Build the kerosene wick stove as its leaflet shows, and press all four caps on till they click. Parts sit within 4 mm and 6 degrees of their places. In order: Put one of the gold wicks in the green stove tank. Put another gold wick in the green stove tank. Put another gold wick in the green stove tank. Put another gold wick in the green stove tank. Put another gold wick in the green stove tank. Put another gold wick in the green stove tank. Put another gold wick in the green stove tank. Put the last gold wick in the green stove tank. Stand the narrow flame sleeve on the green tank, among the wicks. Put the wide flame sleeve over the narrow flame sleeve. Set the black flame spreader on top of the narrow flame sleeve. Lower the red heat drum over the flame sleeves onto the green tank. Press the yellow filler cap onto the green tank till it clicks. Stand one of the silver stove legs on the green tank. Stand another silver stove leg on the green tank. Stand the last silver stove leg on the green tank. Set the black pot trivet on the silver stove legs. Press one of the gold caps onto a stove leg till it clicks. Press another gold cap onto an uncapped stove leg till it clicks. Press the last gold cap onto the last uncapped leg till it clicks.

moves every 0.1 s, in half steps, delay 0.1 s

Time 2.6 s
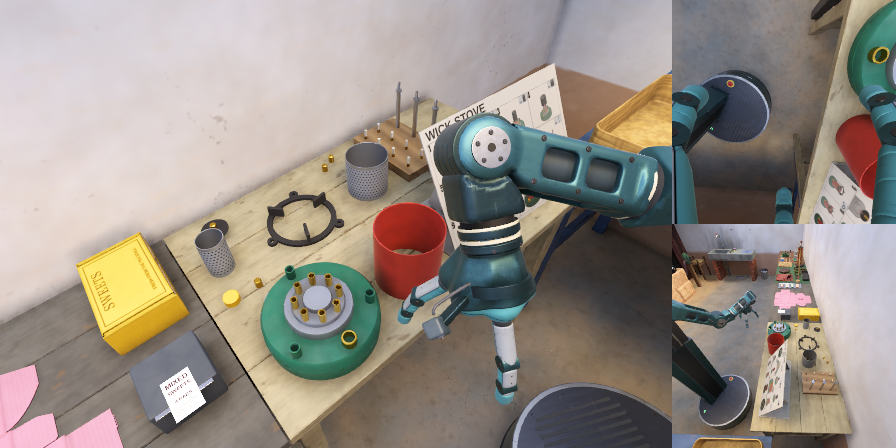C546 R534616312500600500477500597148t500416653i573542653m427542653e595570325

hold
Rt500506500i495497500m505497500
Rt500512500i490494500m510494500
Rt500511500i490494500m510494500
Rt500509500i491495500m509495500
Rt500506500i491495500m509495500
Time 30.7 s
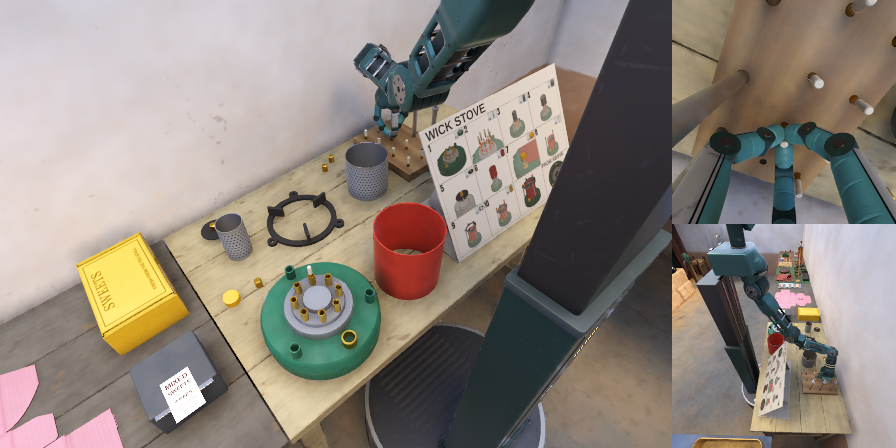C546 R528660494501600500417500445002t500492651i507504652m489506652e533589423

R500460500m516491490
R496454498500502498500
R490458497502508500500
R472464496504520506500
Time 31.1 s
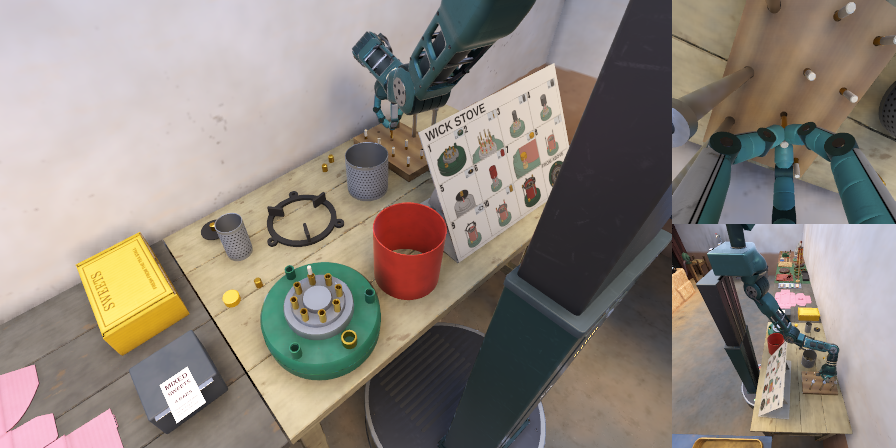C546 R527651494501600501415501447002t500493651i507504652m489506652e533589422

R451468493507534512500
R435474489511546515500
R427482485513554519500
R422490482514556523500
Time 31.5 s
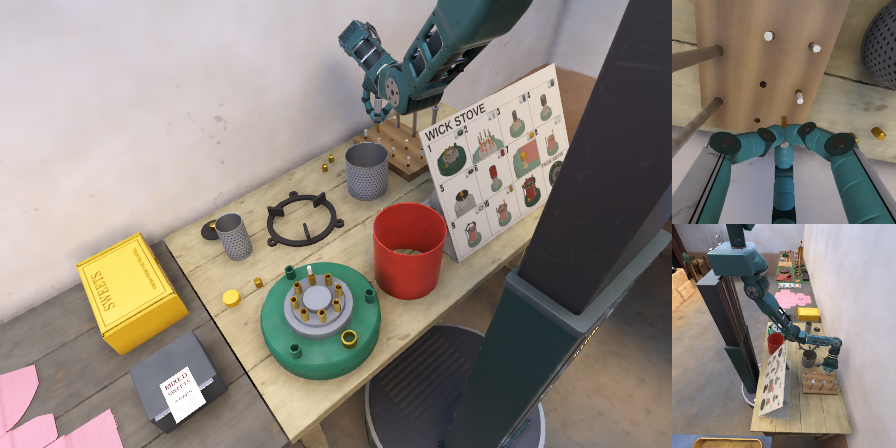C546 R514646492492599510403494476002t500493651i507504652m489506652e528588421

R422494480514554523500
R422500478514552523500
R422502474514552523500
R421504468512552523500
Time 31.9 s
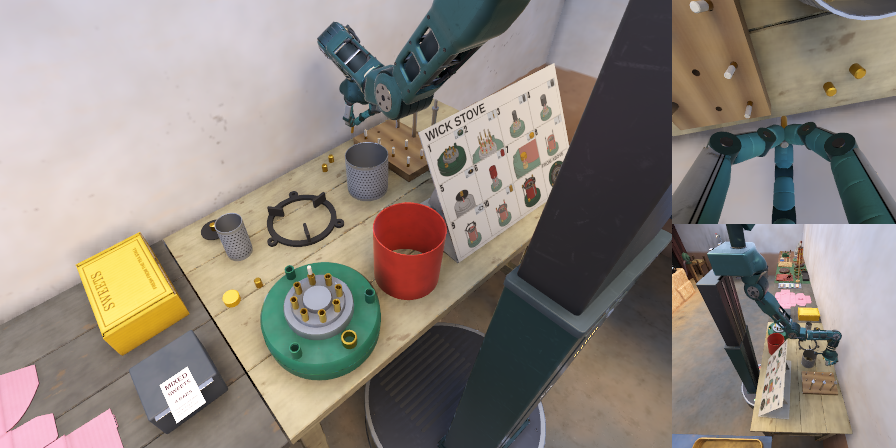C546 R499645488483595524403480510002t500493651i507504652m489506652e525589419

R421506464510552523500
R425508459510550523500
R428508453510550525500
R432508447508550526500
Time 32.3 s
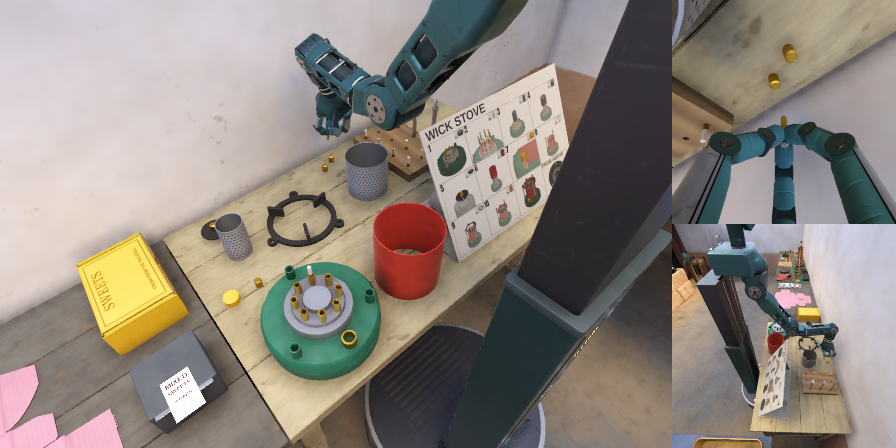C546 R482647480479590539418462542002t500493651i507504652m489506652e520590413

R439508438506548524500
R447506434506546522500
R459506433503544520500
R474504444501534516500
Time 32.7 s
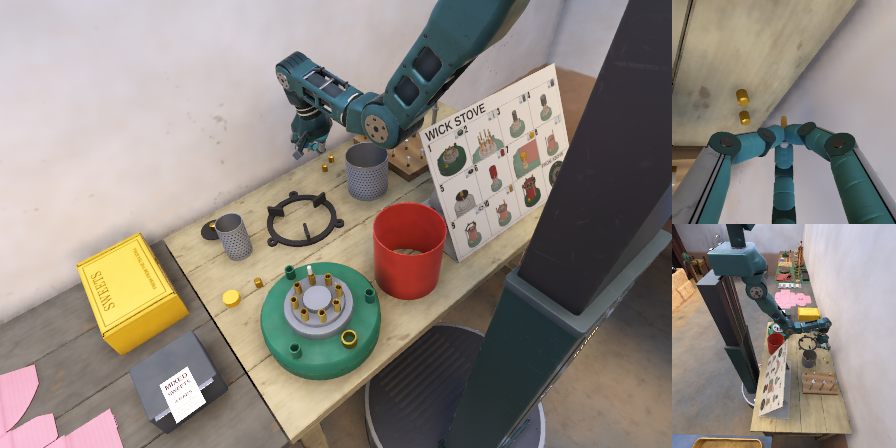C546 R468648465482583552448447567002t500493651i507504652m489506652e518595402

R485502461499524510500
R495500480
hold
hold
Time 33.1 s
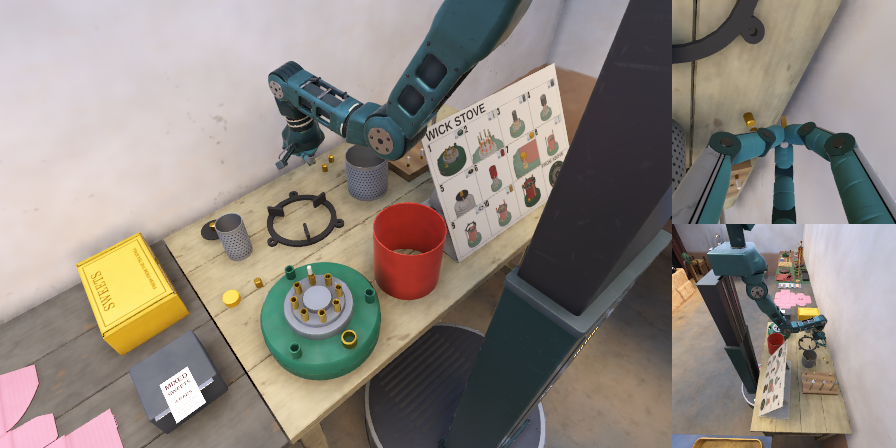C546 R466648459484583554458445572002t500493651i507504652m489506652e519596399

hold
R497500486500508504500
R494500468498516506500
R494498444497526510500
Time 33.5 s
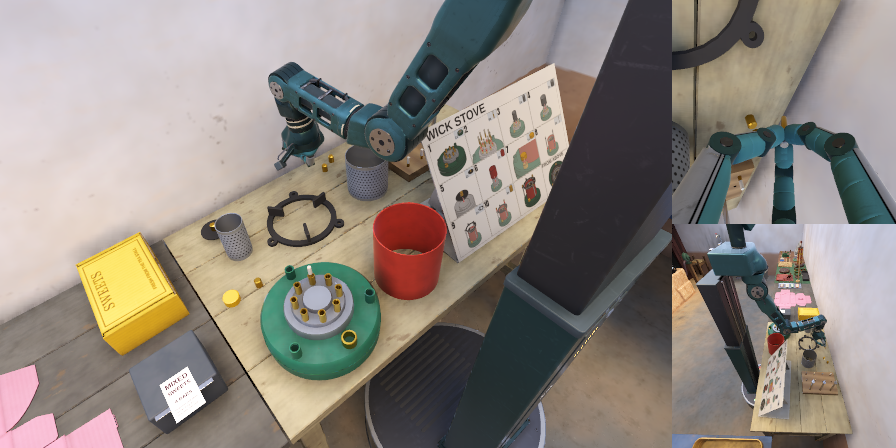C546 R466648456485583554463445575002t500493651i507504652m489506652e520597397

R495496426497536512500
R500496412495540512500i485492490m517490489
R505492407491540515500
R511490405489540515500
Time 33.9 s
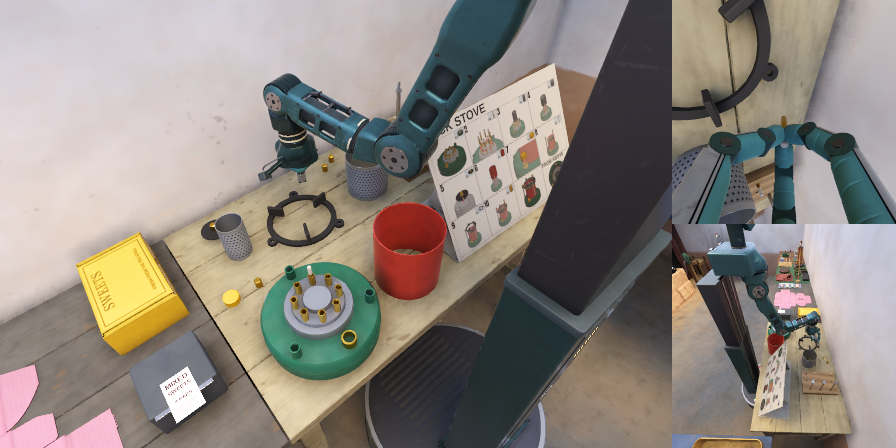C546 R465647441491583555487445582002t500492651i507504652m489506652e523600391

R515488403489540511500
R519486402487538509500
R521482402485536509500
R523480404482536507500i485493490
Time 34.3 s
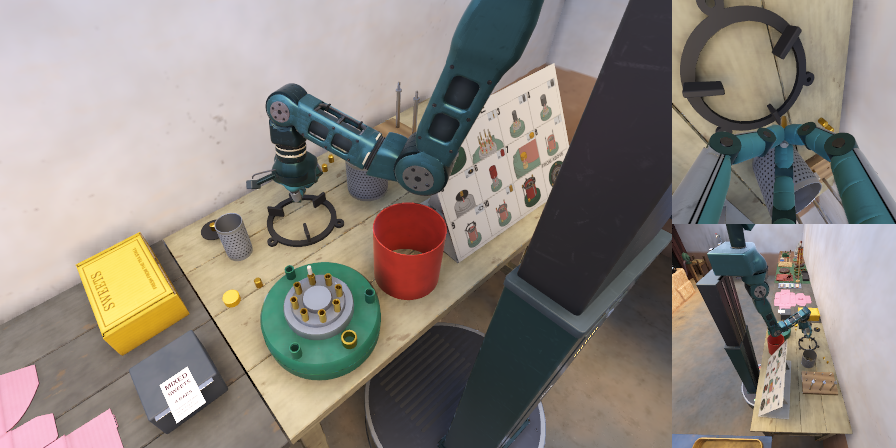C546 R470644417499588547520454587002t500492651i507504652m490506652e532604381

R523478404478536506500i485493490
R523476404476534504500i485493490
R523474406476532502500t500510495i485493491
R525474406474532502500i485493491
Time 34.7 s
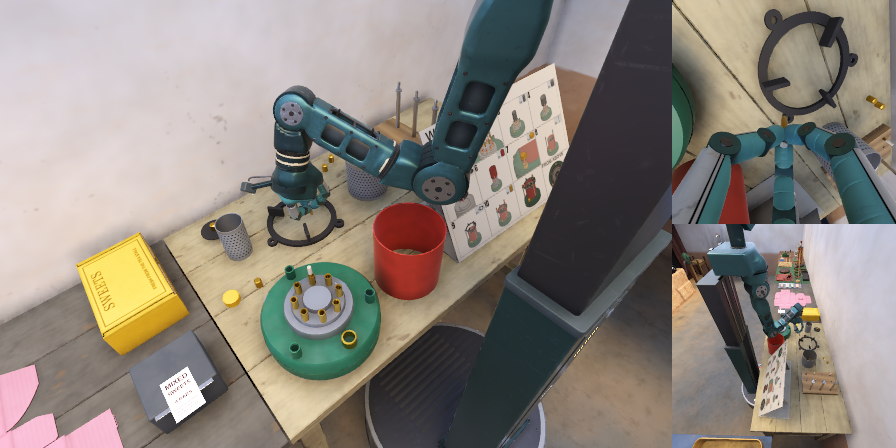C546 R474640398506594534540467585002t500492651i507504652m489506652e536605378

R525474406472532504500i485493491
R525474404474530506500i485493490
R523474404476530508500i485493490
R523474406477530510500i485493490
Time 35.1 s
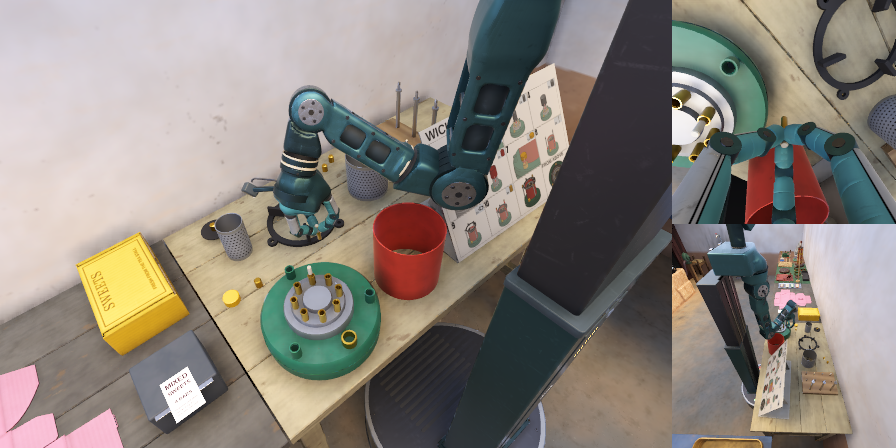C546 R480633374507599512562486577002t500492652i507504652m490506652e544606374

R522478412481528511500i485493490
R515484433487522509500i485493491
R509490455490514507500i485493491
R504494478i485493491
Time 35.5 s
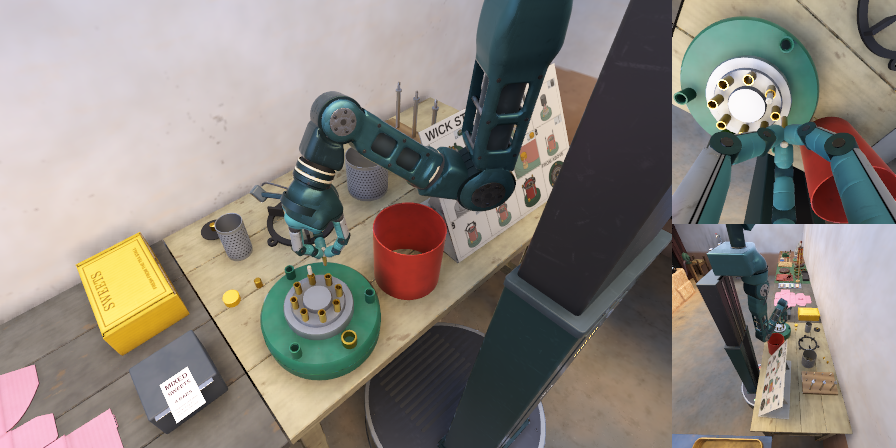C546 R483629359501600501575499567002t500492652i507504652m490506652e552606374

R502498494498502500500i485493490
Ri485493490
Ri485493490
R500504500i485493491
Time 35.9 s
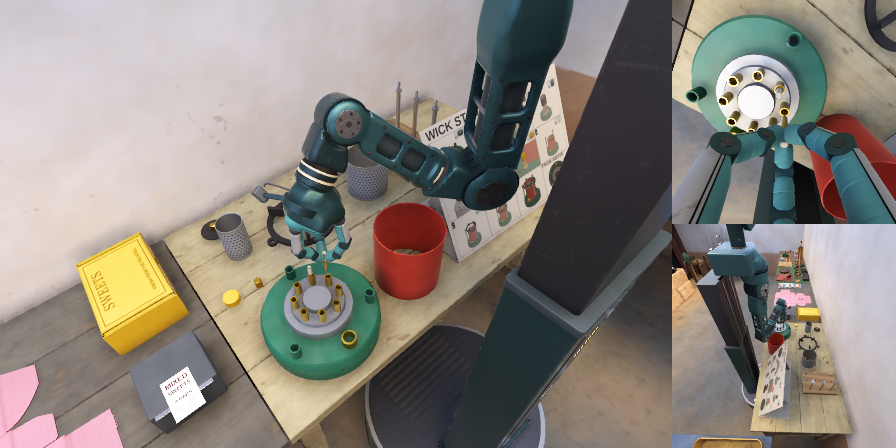C546 R483629358501600500575499566002t500492652i507504652m489506652e552606374

R502516500500500502500i485493491
R506530500i485493491
R504534500i485493491
R500532500i485493491
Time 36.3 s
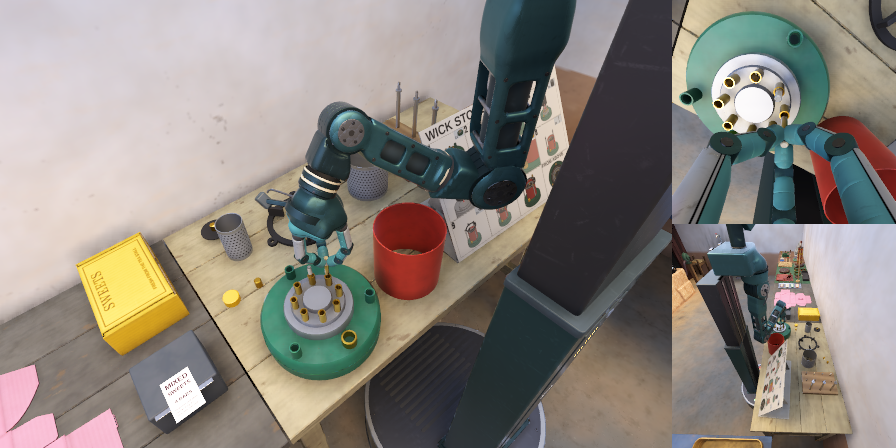C546 R484634358500600500575500566002t500492652i507504652m490506652e555606374

R498532500i485493491
R496532500t499508496i487495493m515491491
R496520502t499506496i489496494m512493492
Ri489496494
